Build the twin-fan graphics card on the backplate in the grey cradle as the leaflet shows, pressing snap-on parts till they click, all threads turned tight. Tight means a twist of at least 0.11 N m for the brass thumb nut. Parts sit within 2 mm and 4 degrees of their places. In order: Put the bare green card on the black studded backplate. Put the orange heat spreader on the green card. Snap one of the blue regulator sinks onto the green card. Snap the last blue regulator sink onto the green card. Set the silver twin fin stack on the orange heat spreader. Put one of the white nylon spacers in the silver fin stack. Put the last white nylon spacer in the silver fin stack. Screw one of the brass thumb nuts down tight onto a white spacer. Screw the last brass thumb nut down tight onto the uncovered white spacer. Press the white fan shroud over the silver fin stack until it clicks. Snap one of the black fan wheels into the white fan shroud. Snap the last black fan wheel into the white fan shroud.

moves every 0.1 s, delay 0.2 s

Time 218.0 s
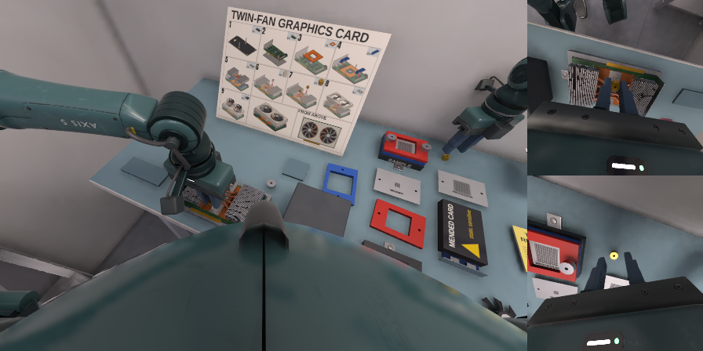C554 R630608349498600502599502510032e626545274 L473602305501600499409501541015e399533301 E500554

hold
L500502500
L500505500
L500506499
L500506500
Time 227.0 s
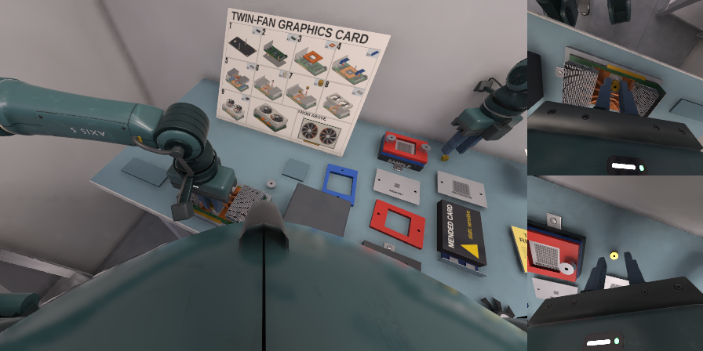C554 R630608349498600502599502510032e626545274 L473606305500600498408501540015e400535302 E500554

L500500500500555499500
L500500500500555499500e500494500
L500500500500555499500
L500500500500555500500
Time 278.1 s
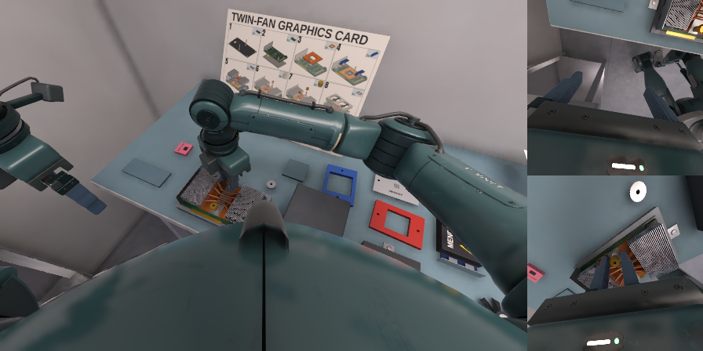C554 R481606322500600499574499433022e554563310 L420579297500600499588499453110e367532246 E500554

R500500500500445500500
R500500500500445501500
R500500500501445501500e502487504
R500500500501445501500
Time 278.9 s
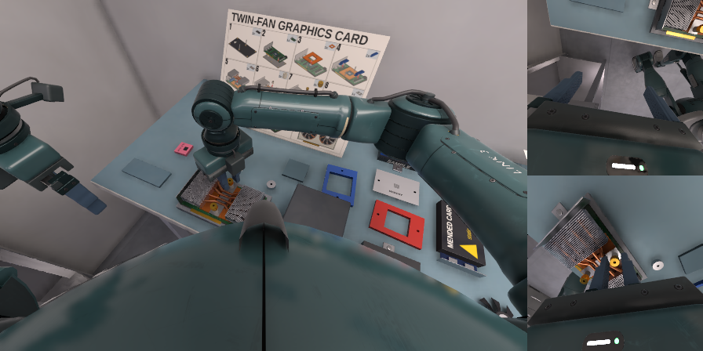C554 R482606321499600499567502574022e556554312 L420579297500600499588499453110e367532246 E500554

R500500500501445500500
R500500500501445500500
R500500500500445500500
R500500500500444500500e500490502
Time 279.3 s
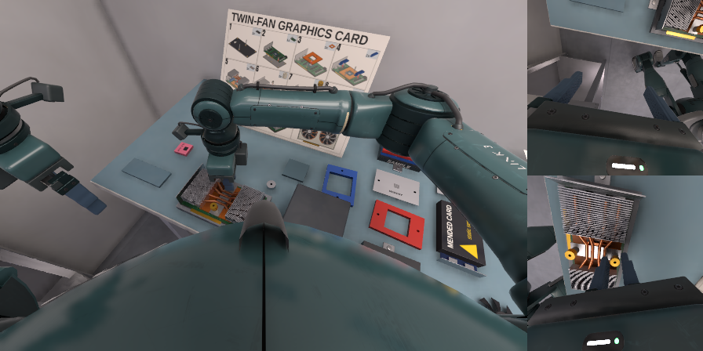C554 R482606321499600498495502600022e556552313 L420579297500600499588499453110e367532246 E500554

R500500500500445501500
R500500500500445501500
R500500500501445500500
R500500500501444500500
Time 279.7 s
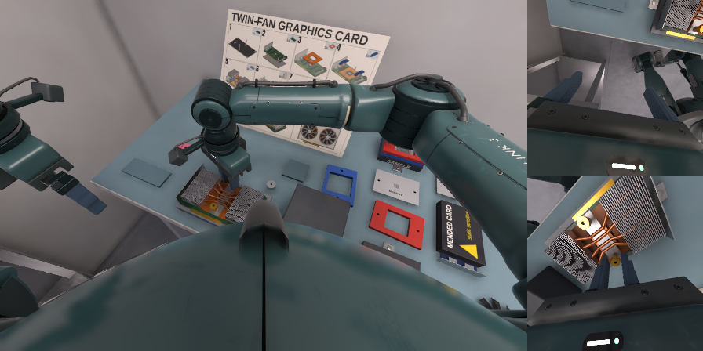C554 R482606321499600498425501567022e556549314 L420579297500600499588499453110e367532246 E500554

R500500500500444500500
R500500500500445501500
R500500500500445501500
R500500500501445501500e500494501
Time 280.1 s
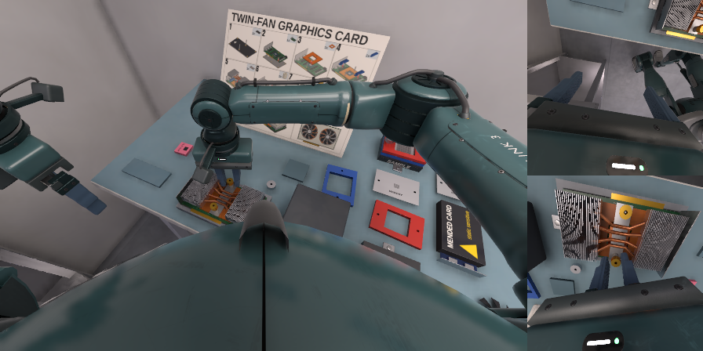C554 R482606322500600498400500494022e556547314 L420579297500600499588499453110e367532246 E500554

R500500501501445500500
R500500500501445500500
R500500500500448500500
R500500500500466500500
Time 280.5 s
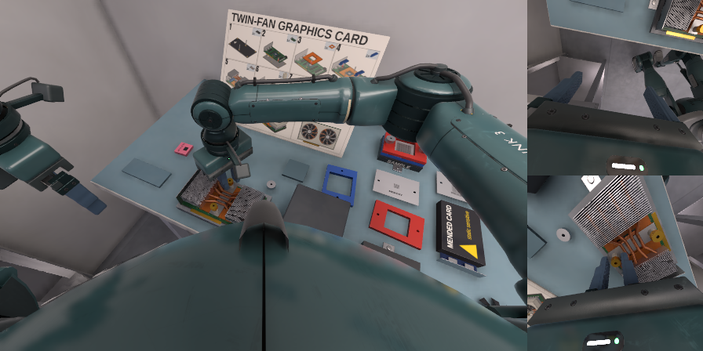C554 R482606322500600499434499425022e556545314 L420579297500600499588499453110e367532246 E500554

hold
hold
R500499500500500500488
hold
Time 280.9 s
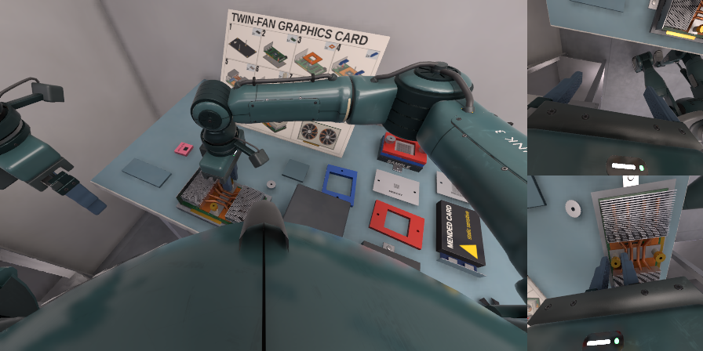C554 R482606322500600499468499405022e556545314 L420579297500600499588499453110e367532246 E500554

R500500500
hold
R500500500500504500500
R500500500500522500500e501499500
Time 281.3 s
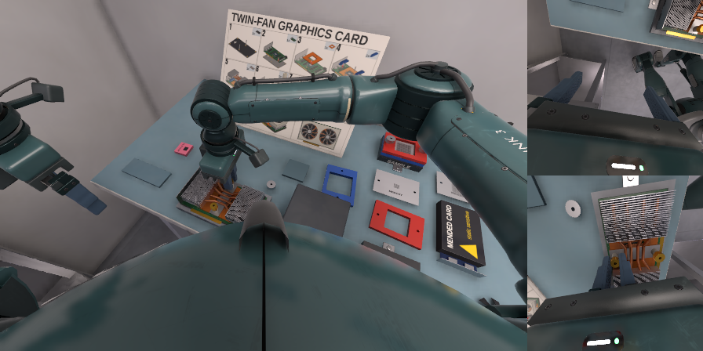C554 R482606322500600499468499405015e556545314 L420579297500600499588499453110e367532246 E500554

R500500500500542500500
R500500500500553500500
R500500500499555500500
R500500500499555500500e500501500
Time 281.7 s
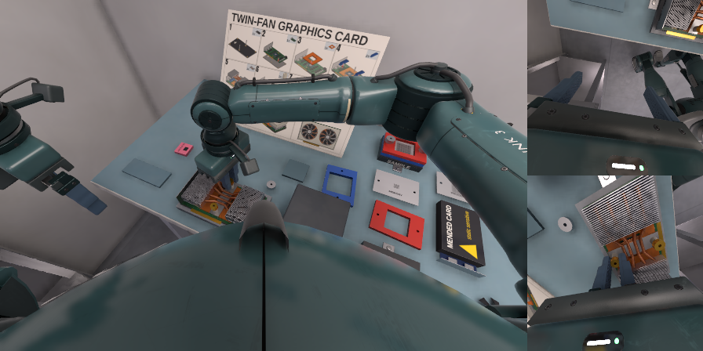C554 R482606321500600499434499425015e556545314 L420579297500600499588499453110e367532246 E500554

R500500500499555500500
R500500501500556500500
R501500501500552500500
R501500501500541500500
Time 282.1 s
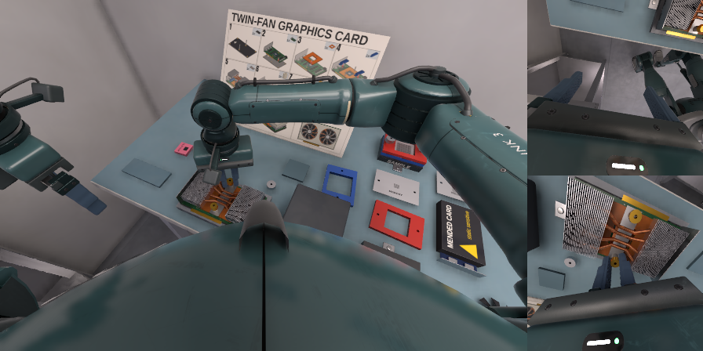C554 R481606321499600498400499493015e556546314 L420579297500600499588499453110e367532246 E500554

R501500501499527499500
R501500501499520499500
R501500501500519500500
R501500501500518500500
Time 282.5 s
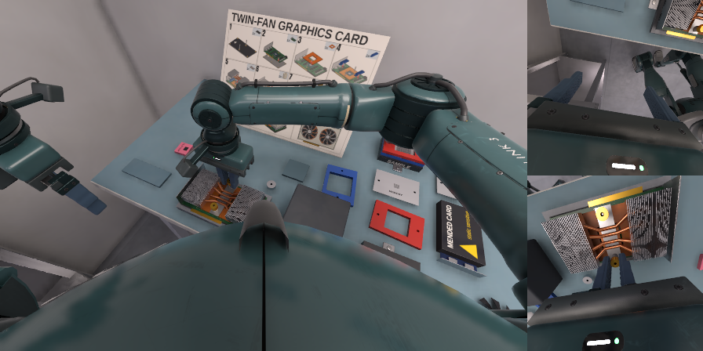C554 R481606321499600498410500544015e556548314 L420579297500600499588499453110e367532246 E500554

R501500500500520499500
R501500500500533499500e500500500
R501500500500546499500
R501500500500553499500
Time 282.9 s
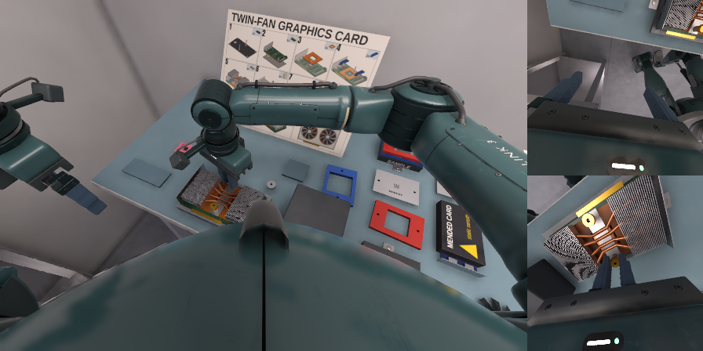C554 R481606321499600498427501568015e556550313 L420579297500600499588499453110e367532246 E500554

R501500500499555499500
R501500500499555500500e501505499
R501500500499556500500
R501500500499555499500
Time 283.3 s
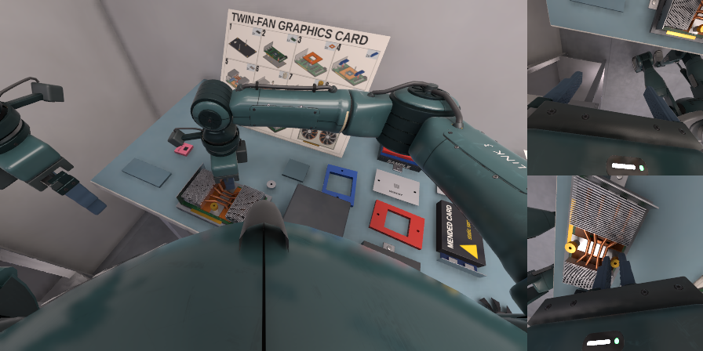C554 R481606322499600498493502600015e556551313 L420579297500600499588499453110e367532246 E500554

R501500500499556499500
R501500499499555499500e500506498
R501500499499555500500
R501500499499555500500
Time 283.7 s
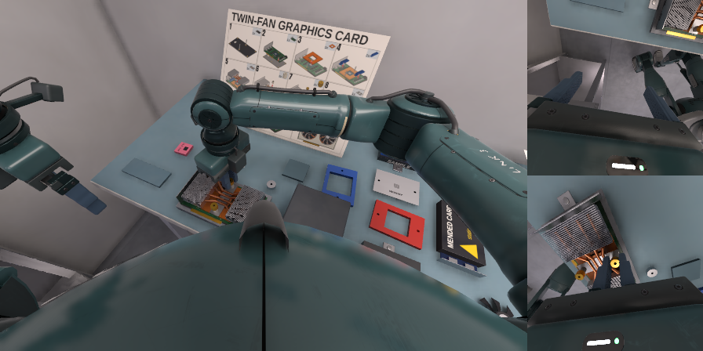C554 R481606322499600499566502575015e556554312 L420579297501600499588499453110e367532246 E500554

R501500499499556500500
R500500499499555500500e499507498
R500500499499555500500
R500500499499556500500
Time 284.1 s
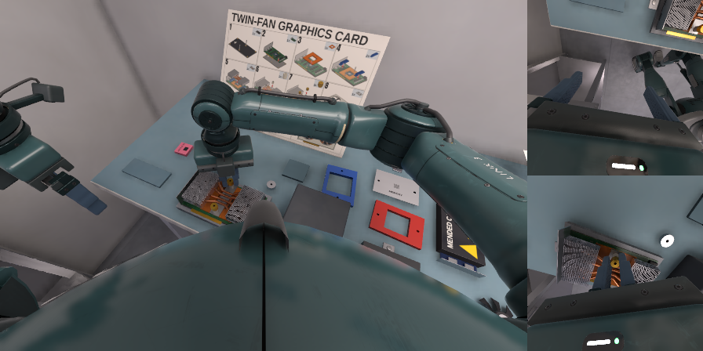C554 R482607322499600499600501506015e556558311 L421580297500600499588499453110e367532246 E500554

R500500499499556500500
R500500499499555500500
R500499499499555500500e497510496
R499499499499555500500
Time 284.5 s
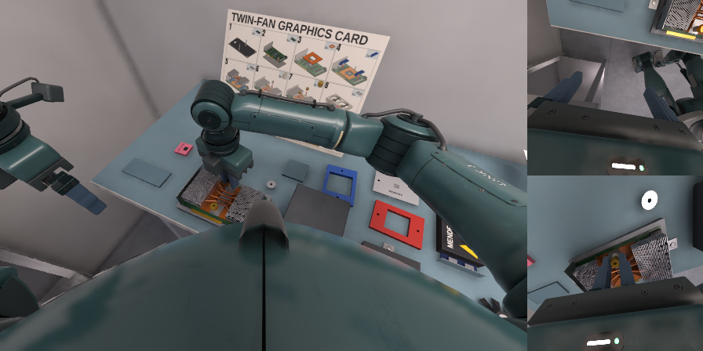C554 R482607322499600499574500433015e555561310 L420579297500600499588499453110e367532246 E500554

R499499499499552500500
R499499500500533500500e498505498 L500500500
R500499500500513500500
R500499500500502500500
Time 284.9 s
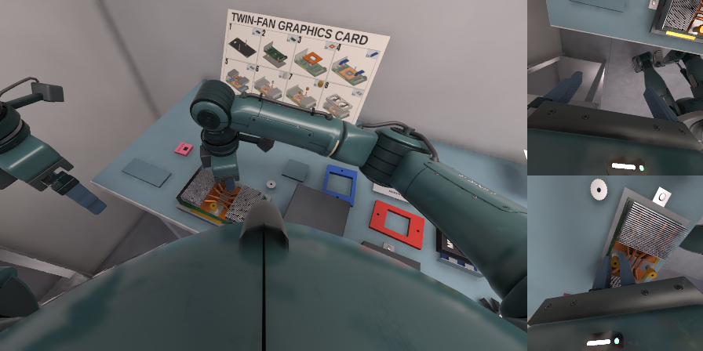C554 R482607322499600498510499401015e554566308 L420579297500600499588499453110e367532246 E500554

hold
R500499500500500500510
R500499500500500500507
R500500500
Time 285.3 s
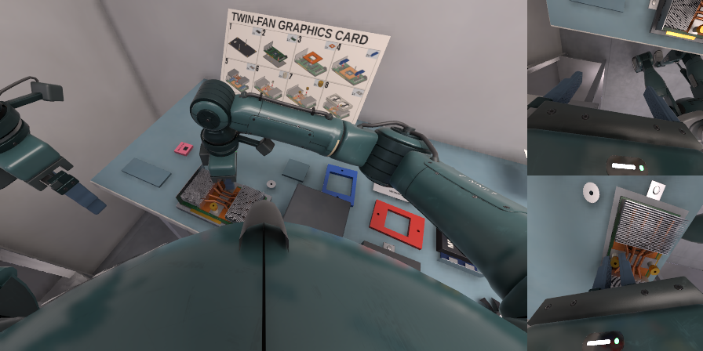C554 R482606322499600499506499400016e554566308 L420579297500600499588499453110e367532246 E500554

hold
R500501500500496500500
R500500500500478500500
R500500500500459500500
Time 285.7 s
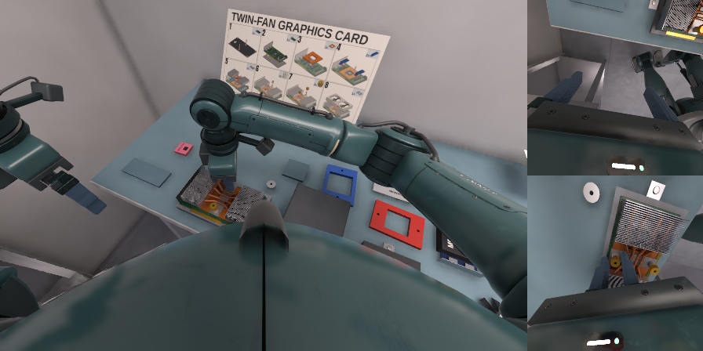C554 R482606322499600499506499400022e554566308 L420579297500600499588499453110e367532246 E500554

R500500500500447500500
R501500500500445500500
R501500500500445500500e503486505
R500500500501444500500
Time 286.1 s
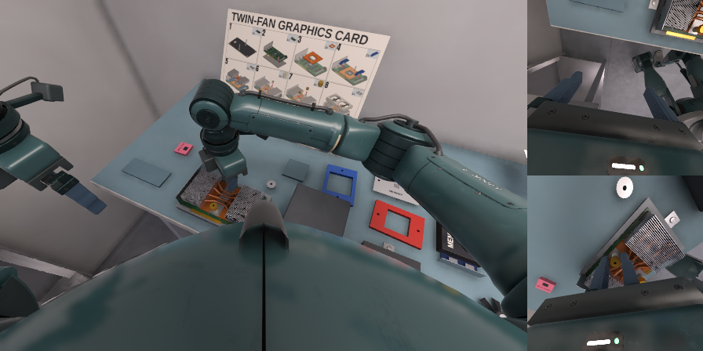C554 R481606322500600498560499420022e554563309 L420579297500600499588499453110e367532246 E500554

R500500500500444500500
R500500500500444500500
R500500500500445500500
R500500500500445501500
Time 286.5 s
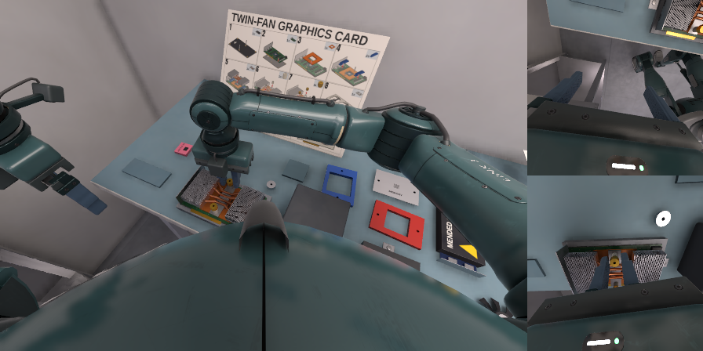C554 R482607321500600498599500486022e555559311 L420580297500600499588499453110e367532246 E500554

R500500500500445500500
R500500501500445500500e501489503
R499500500500445500500
R500500500500444500500
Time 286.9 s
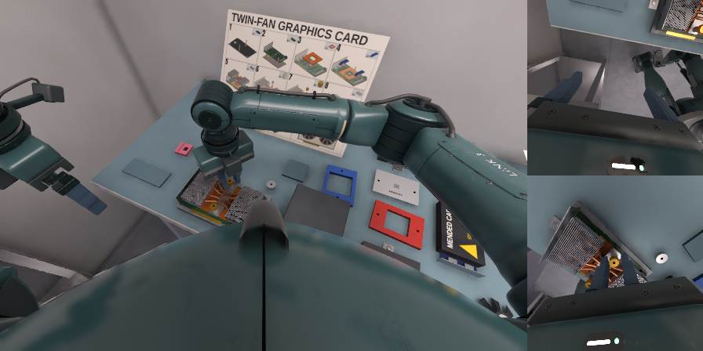C554 R482607322500600499580501560022e556556312 L420579297500600499588499453110e367532246 E500554

R500500500500445500500
R500500500500445501500
R500500500501445501500
R500500500501445500500e501491502
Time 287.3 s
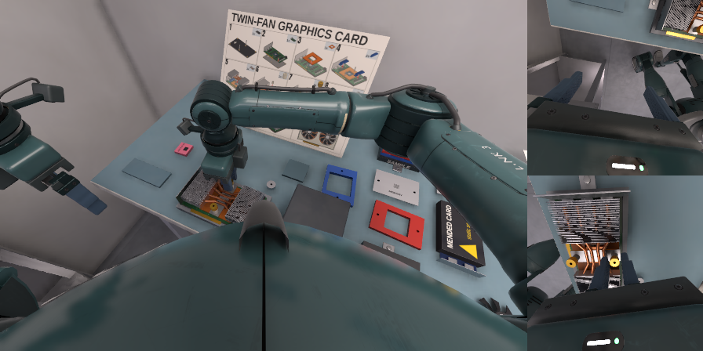C554 R482607322500600498514502599022e556552313 L420580297500600499588499453110e367532246 E500554

R500500500501445500500
R500500500500444500500
R500500500500445500500
R500500500500445500500
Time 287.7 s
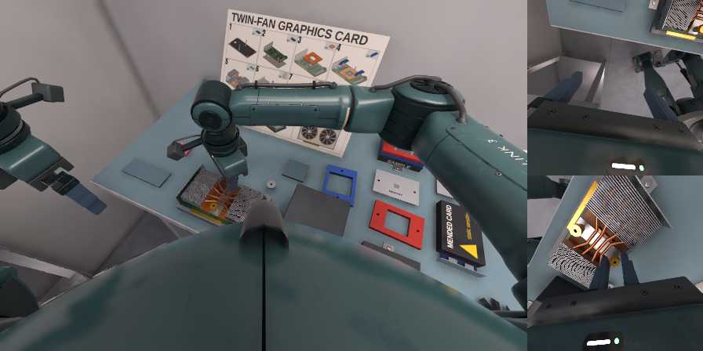C554 R482606322499600499440500580022e556549314 L420579297500600499588499453110e367532246 E500554

R500500500500445500500
R500500500501444500500
R500500500501444500500e501493501
R500500500500444500500
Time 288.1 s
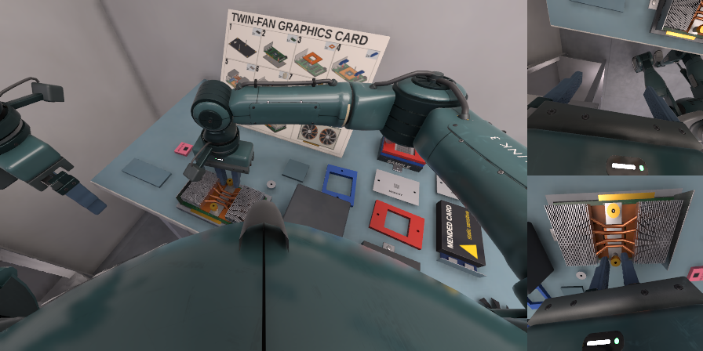C554 R482607322500600498401500514022e556548314 L420579297500600499588499453110e367532246 E500554

R500500500500445500500
R500500500500445500500
R500500500500445500500
R500500500500449500500e499493501
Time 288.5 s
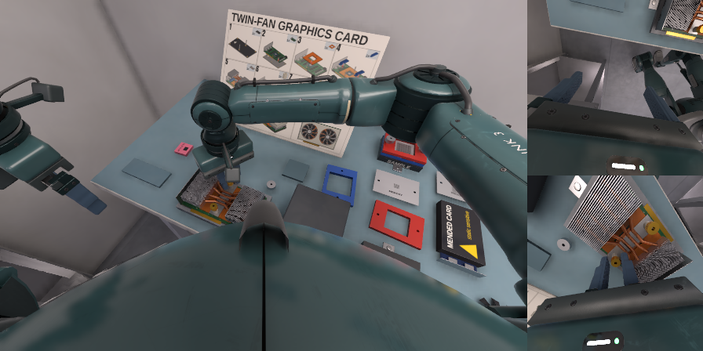C554 R482607322500600499421499439022e556546314 L420579297500600499588499453110e367532246 E500554

R500500500500466501500
R500499500500486501500
hold
R500500500500500500488
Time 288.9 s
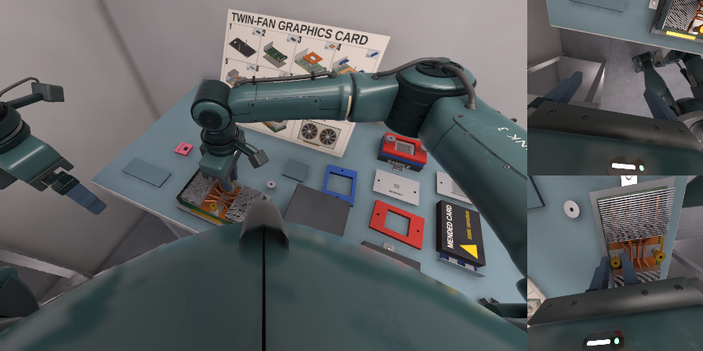C554 R482606322499600498468498405022e556543314 L420579297500600499588499453110e367532246 E500554

hold
hold
hold
R500500500500504500500
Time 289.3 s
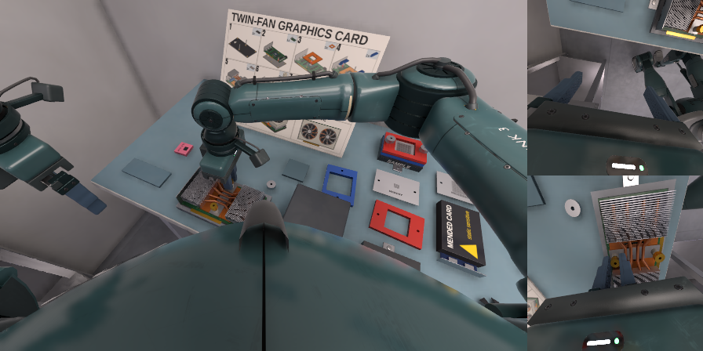C554 R482606322499600498469498405015e556543314 L420579297500600499588499453110e367532246 E500554

R500500500500522500495
R500500500500542500504
R500500500500553499500
R500500500499555499500
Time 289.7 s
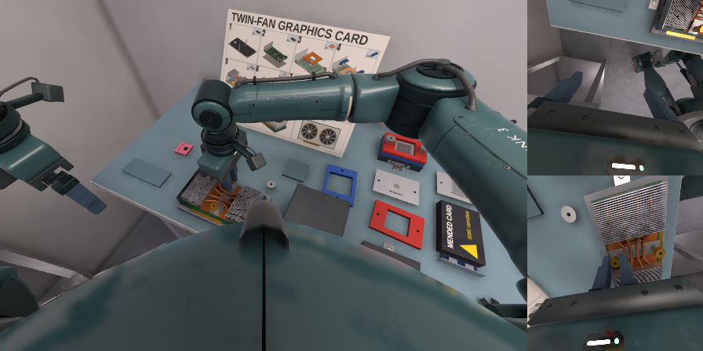C554 R482606321499600499450498413015e556544314 L420579297500600499588499453110e367532246 E500554

R500500501499556500500e499501500
R501500501500556500500
R501500501500556500500
R501500501500555500500
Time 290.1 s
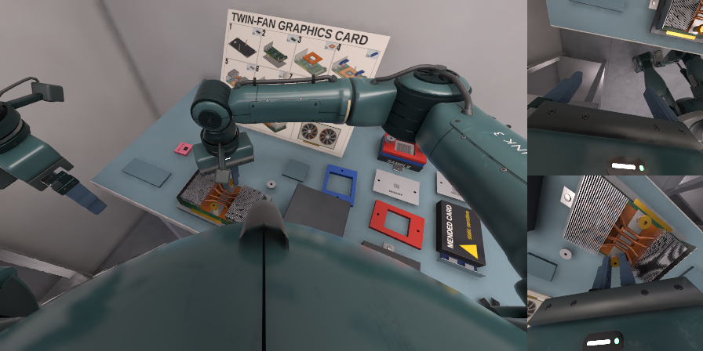C554 R481606321499600498404499474015e556546314 L420579297500600499588499453110e367532246 E500554

R501500501500555500500
R501500501500556500500
R501500501499555500500e502504499
R502500500499556500500
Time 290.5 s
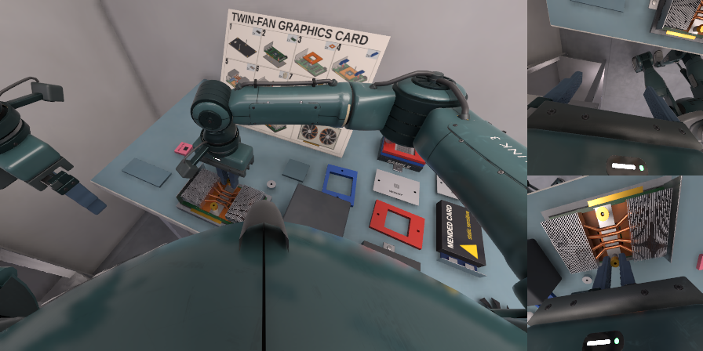C554 R481606321499600499413500549015e556548314 L420579297501600499588499453110e367532246 E500554

R502500500499555499500
R501500500500555499500
R501500500500555499500e500504499
R501500500499556500500
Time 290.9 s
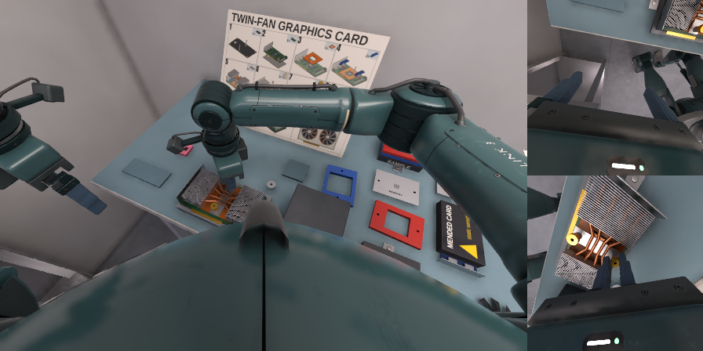C554 R481607321499600499473501596015e556550313 L420579297500600499588499453110e367532246 E500554

R501500500499555500500
R501500500499556500500
R501500499499556499500e500507498
R501500499499556500500
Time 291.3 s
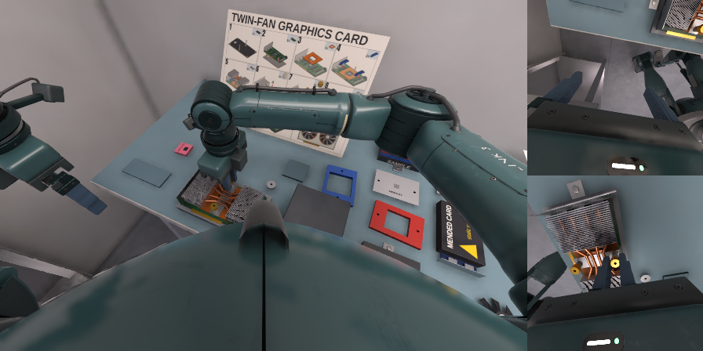C554 R481607322499600499550501587015e556553313 L420579297500600499588499453110e367532246 E500554

R501500499499555500500
R501500499499555500500e499507498
R501500499499555500500
R500500499499555500500
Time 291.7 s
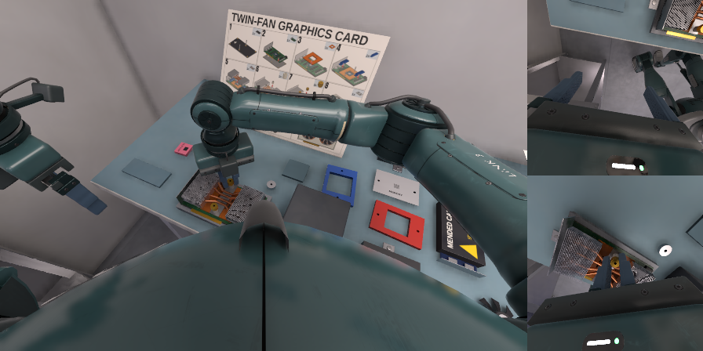C554 R482607322499600499597501526015e556556312 L420579297500600499588499453110e367532246 E500554

R500500499499555500500
R500500499499555500500e498509497
R500500499499556500500
R500500499499555500500
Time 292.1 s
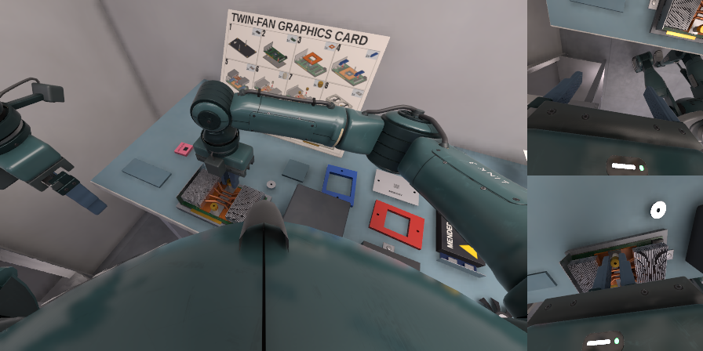C554 R482607322500600499587500450015e555560310 L420579297500600499588499453110e367532246 E500554

R499500499499555500500
R499500499499552500500e497510496
R499500499500534500500
hold
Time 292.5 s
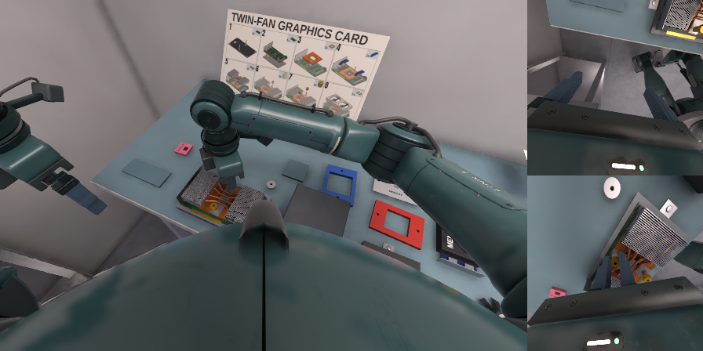C554 R482607322500600499526499403015e554564309 L420579297500600499588499453110e366532246 E500554

R500500500500502500500
hold
R500500500500500500510
R500500500500500500507
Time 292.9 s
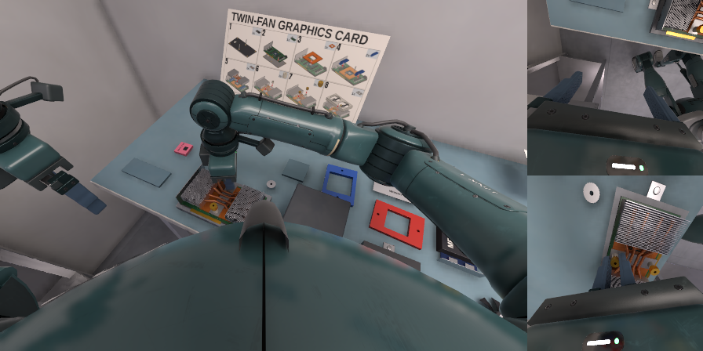C554 R482606322500600499506499400015e554566308 L420579297500600499588499453110e367532246 E500554

hold
hold
R500500500500496500500
R500500500500478500500
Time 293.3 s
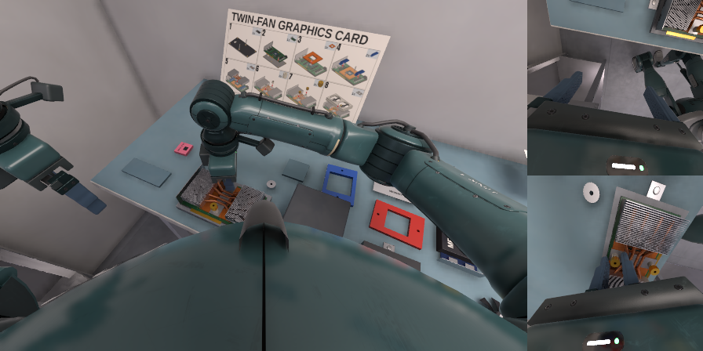C554 R482606322500600499506499400022e554566308 L420579297500600499588499453110e367532246 E500554

R500500500500458500500
R500500500500447500500
R500500501500446500500e503487505
R501500500500445500500
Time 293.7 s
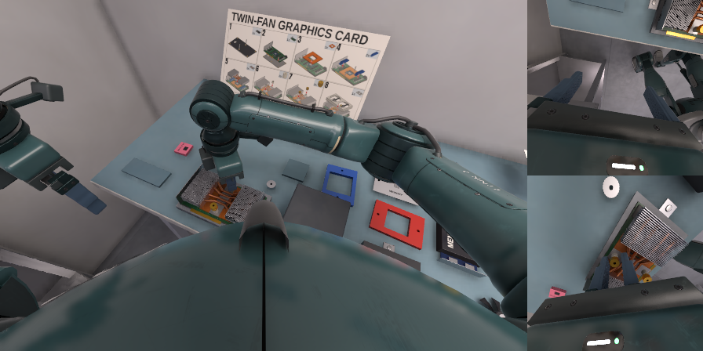C554 R482606321500600499544499410022e554564309 L420579297500600499588499453110e367532246 E500554

R500500500500445500500
R500500500500445500500
R500500500500444500500
R500500500500445500500
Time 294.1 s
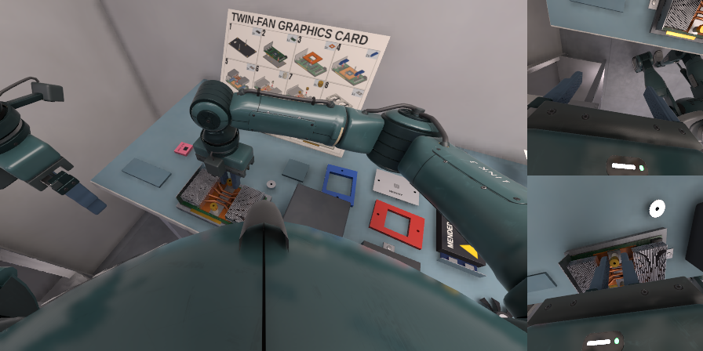C554 R482607322500600499594499467022e555560311 L420579297500600499588499453110e367532246 E500554

R500500500500445500500e502489503
R500500500500444500500
R500499501500444500500
R500500500500445500500
